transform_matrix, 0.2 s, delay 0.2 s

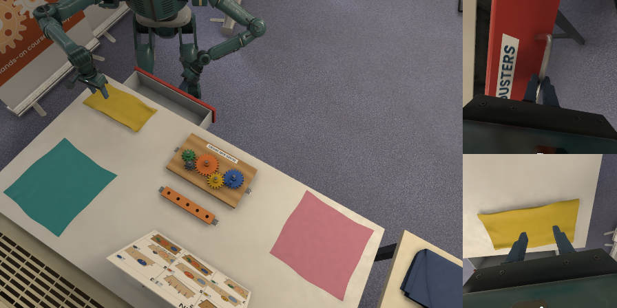R 553 -216 914, 0 1 -100, -47 -88 -1, 51. L 377 95 695, 48 -61 -63, -54 35 -76, 12. Base. Camera 1345 231 1955, -42 8 -90, 6 100 6
right matrix: 0.884 -0.467 0.002 0.553 -0.467 -0.884 0.008 -0.216 -0.002 -0.008 -1.000 0.914; gripper: 0.051
left matrix: -0.688 -0.541 0.484 0.377 -0.708 0.355 -0.610 0.095 0.159 -0.762 -0.627 0.695; gripper: 0.012
base: 0.000 0.000 0.000

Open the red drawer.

right matrix: 0.884 -0.467 0.003 0.553 -0.467 -0.884 0.007 -0.216 -0.001 -0.008 -1.000 0.914
left matrix: -0.685 -0.549 0.479 0.347 -0.709 0.353 -0.610 0.116 0.166 -0.758 -0.631 0.693; gripper: 0.000
